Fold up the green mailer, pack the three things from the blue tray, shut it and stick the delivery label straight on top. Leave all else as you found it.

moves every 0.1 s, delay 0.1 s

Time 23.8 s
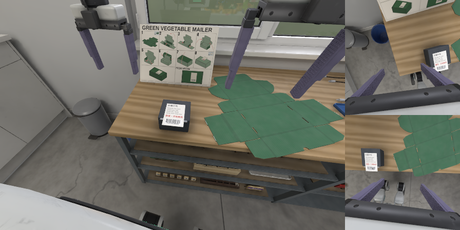C546 R550544314500600500597500475128e600490259 L453556361500600500597500475128e406500303 E514547

hold
R500498500 L500498500
R500492500e500492500 L500492500e500492500
R500485500e500484500 L500484500e500484500
R500479500e500480500 L500478500e500479500
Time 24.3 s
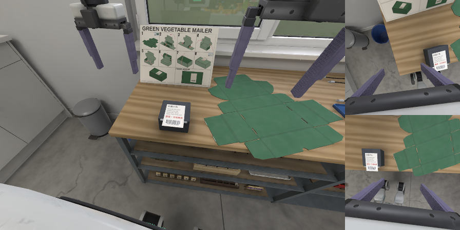C546 R550544314500600500597500475128e600491258 L453556361500600500597500475128e406501303 E514547

R500475500e499478500 L500475500e501478500
R500475500e499478500 L500475500e501478500
R500478500e500479500 L500479500e500479500
R500480500e500479500 L500480500e500479500
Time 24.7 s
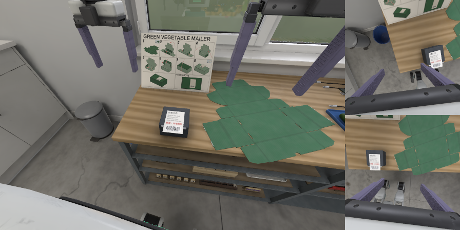C546 R550543314500600500597500475128e599490259 L453554361500600500597500475128e406501303 E514547

R500479500e500479500 L500480500e500479500
R500479500e500479500 L500479500e500479500
R500480500e500479500 L500480500e500480500
R500481500e500480500 L500480500e500480500
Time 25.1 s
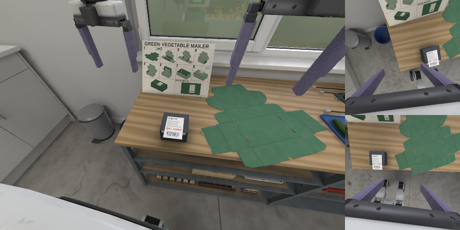C546 R551543314500600500597500475128e599491259 L453554361500600500597500475128e406501303 E514547

R500484500e501481500 L500484500e499481500
R500490500e502485500 L500490500e498485500
hold
hold
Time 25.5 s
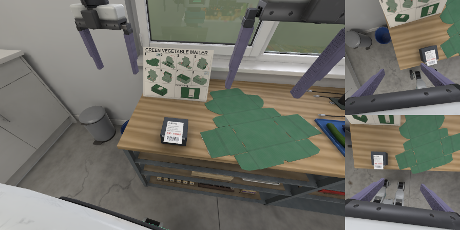C546 R550545314500600500597500475128e600490259 L453556361500600500597500475128e406501303 E514547

hold
hold
hold
E487499
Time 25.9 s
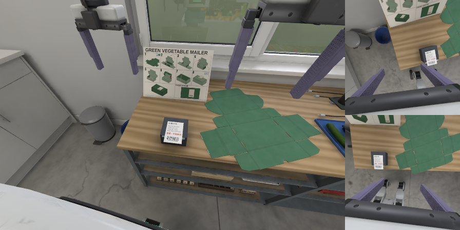C546 R550544314500600500597500475128e600490259 L453556361500600500597500475128e406500303 E514547

E465496
E446494
E444493
E461496
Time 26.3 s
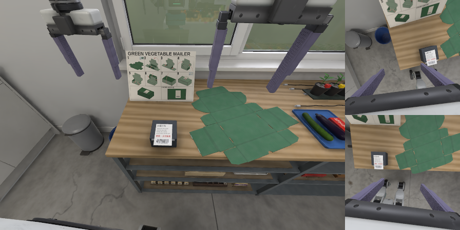C545 R538545320500600500599500490128e595490273 L434557352500600500599500490128e397501288 E506546

hold
hold
hold
hold
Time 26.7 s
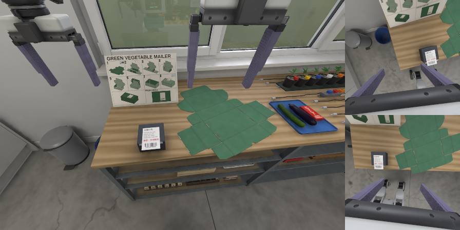C545 R529545323500600500600500500128e591490282 L423557344500600500600500500128e392501277 E500545

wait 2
R502506497498487502460 L498505503508508504460
R505513493496474505460 L497510505517516507460
R507516493496470506460 L499512505520519508460
R509517496498471507500 L501512504520519509460
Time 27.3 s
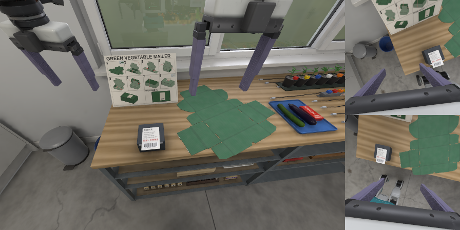C545 R531549322496600496597505525128e594494283 L422560346494598517599508485109e387502273 E500545

R512519500502472507460e523519498 L504515503519520511460
R515521503506472507460e527519493 L506517502518520513460
R520523507512473506460e532522488 L507519500515519514460
R523526512517474504460e536524482 L507521499513517514460
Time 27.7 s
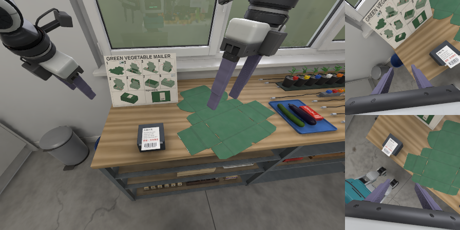C545 R536557322487599498576512564088e605503283 L424567347487588547587533462052e379507264 E500545

R526528515521476501460 L506522499512514514460e493516501
R526529515523479497460 L505522499510512514476e495516505
R523528514523483493460 L505522499509510513500e499515509
R519526512522488491460 L506521500509509513500e501515512
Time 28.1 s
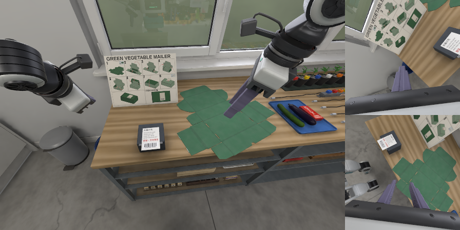C545 R548570328484596524550486586046e620514274 L427576347481575564568557453000e376513264 E500545

R514524509519492489464 L506521501509507512500e504517517
R509523508516495488500 L507520502510505511500e509519522
R505522509514500488500 L510519506512502510500
R503521510513505489500 L514518510513499508500e530509540
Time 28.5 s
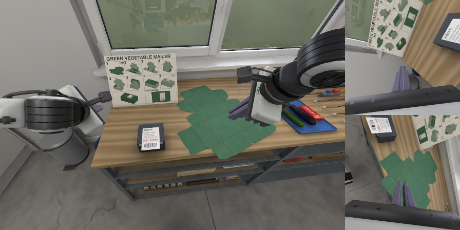C545 R553581332496587549535456583006e625519269 L430586347475560576552575458000e378520272 E500545

R501519512511510490500 L519515514514493504500e544511549
R499518513510515492500 L522513515514485499500
R497515514509518496500 L522511509508478494500
R497514514508521498500 L518511500500474490500
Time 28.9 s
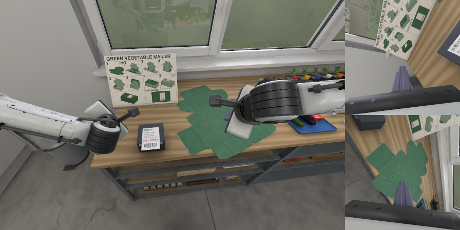C545 R553590337517577561541438567000e615519282 L438592352461544581554582482000e396526292 E500545

R498515511506526501500 L514511490493475488500e533509518
R500517507503529504500 L511513483487477487500e528490511
R504519501497530507500 L509514479482480486500e516480504
R507520496492529511500 L509514476478483484500e505482499
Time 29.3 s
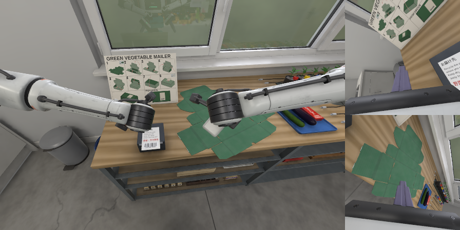C545 R553597341539575554565436542000e599523295 L445598348444561555571570496000e412530301 E500545

R507519492487526515500 L508513476477485481500e490488494
R507516490485523518500 L508511479478488478500e480497491
R505511491485521521500 L505509484480490475500
R503505493485519523500 L502506489483492473500
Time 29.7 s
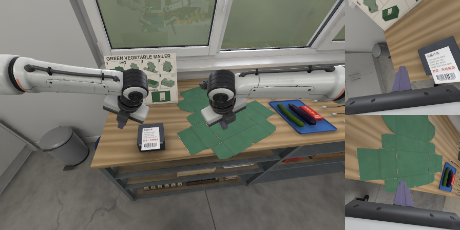C545 R556604338534591522590461521000e600530296 L448603338459589519590543493000e409525299 E500545

R501498497487517526500 L497502496488493470500
R500493500491516525500 L493498502492493471500
R500494501495510516500 L494497503496496482500
hold
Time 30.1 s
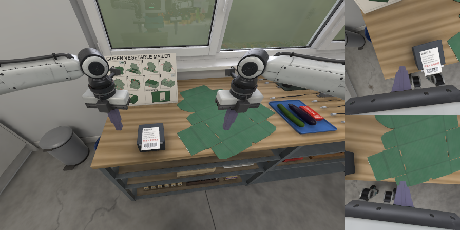C545 R556603337502600501600498500000e611534288 L446603337498600501600502499000e391531289 E500545

L500500500500500500500
hold
hold
B500500496
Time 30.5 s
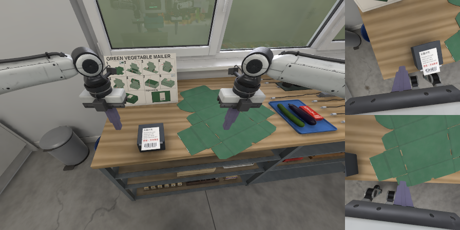C545 R556603337500600500600500500000e613535287 L446603337500600500600500499000e389532288 E500545

B500500489
R500500500 B500500481
B500500474
L501500501 B500500467
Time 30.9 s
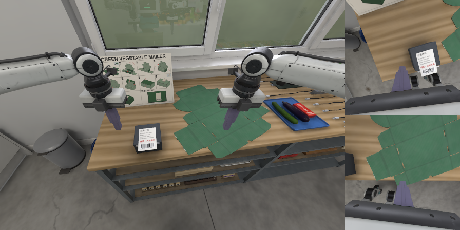C545 R556603337500600500600500500000e612535288 L446603337500600500600500499000e389532286 E500545

R501500500 B500500460
B500500453
B500500447
B500500441
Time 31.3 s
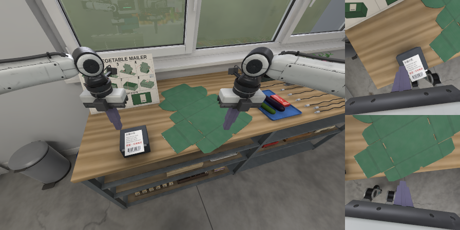C545 R556603337500600500600500500000e611535290 L446603337500600500600500499000e388532286 E500545

R501500499 B500500436
B500500432
L501500500 B500500428
B500500425
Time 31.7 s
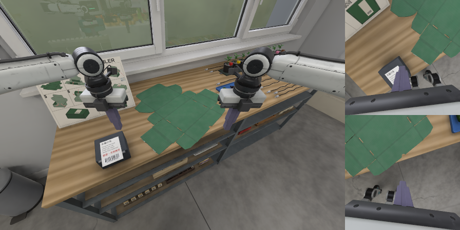C545 R556603337500600500600500500000e611535290 L446603337500600500600500499000e388532285 E500545

B500500422
B500500420
B500500418
B500500418
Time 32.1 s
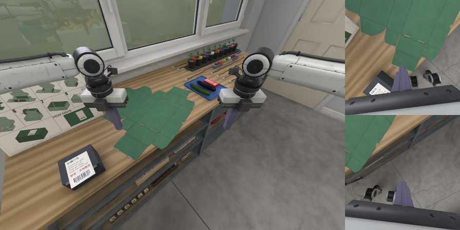C545 R556603337500600500600500500000e611535290 L447603337500600500600500499000e388532284 E500545

B500500418
B500500420
B500500421
B500500423
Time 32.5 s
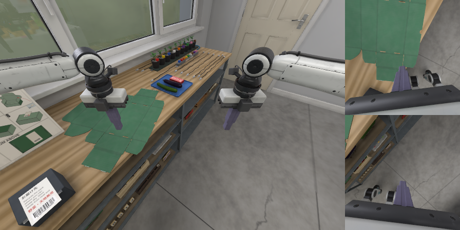C545 R556603337500600500600500500000e611535290 L447603337500600500600500499000e388532285 E500545

B500500427
B500500431
B500500435
B500500439
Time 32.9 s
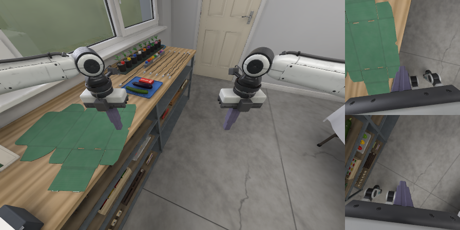C545 R556603337500600500600500500000e611535290 L447603337500600500600500499000e388532285 E500545

B500500445
L499500500 B500500451
B500500458
R499500501 B500500464
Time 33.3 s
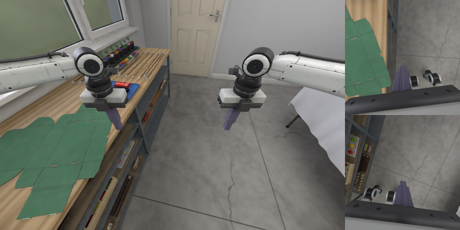C545 R556603337500600500600500500000e612535289 L446603337500600500600500499000e389532286 E500545

B500500471
B500500479
L499500499 B500500487
R499500500 B500500494
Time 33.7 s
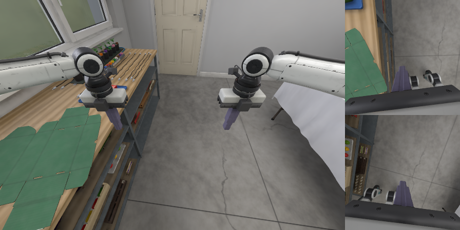C545 R556603337500600500600500500000e612535288 L446603337500600500600500499000e389532287 E500545

L499500500 B504500498
B512500500
B523500500
B533500500
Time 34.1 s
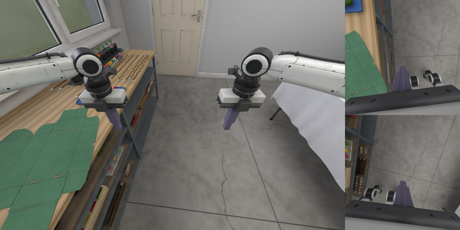C545 R556603337500600501600500500000e613535287 L446603337500600501600500499000e389532287 E500545

B542500500
B550500500
B556500500
B561500500
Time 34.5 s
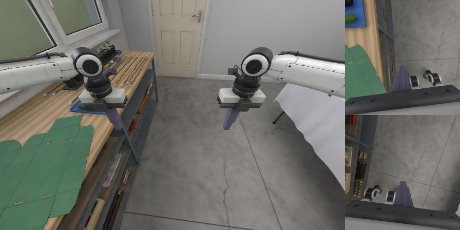C545 R556603337500600500600500500000e613535284 L446603337500600501600500499000e389532285 E500545

B564500500
B566500500
B566500500
B564500500
